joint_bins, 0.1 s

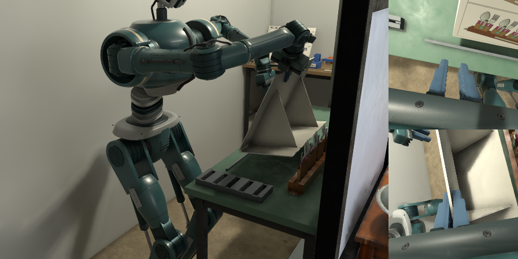R joints 93 4 -80 67 -58 80 -20, 442 138 322, -33 54 -78, 92 1 -38, 3. L joints 73 113 -91 137 75 -60 28, 279 419 150, 27 0 -96, -1 -100 -1, 18. Torso joints 411. Base. Camera 915 -1136 623, -52 78 -34, 84 55 -1

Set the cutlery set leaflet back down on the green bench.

123 124 127 117 129 131 122 0 128 128 128 128 128 128 128 43 128 128 128 128
